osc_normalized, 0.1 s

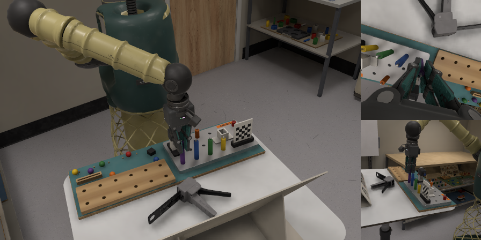R 728 80 112, 0 0 -100, 23 -97 0, 11. Camera 1524 -30 785, -80 11 -59, 18 98 -6

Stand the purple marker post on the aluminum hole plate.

[0.000, 0.000, 0.000, 0.002, -0.001, -0.013, 0.57]
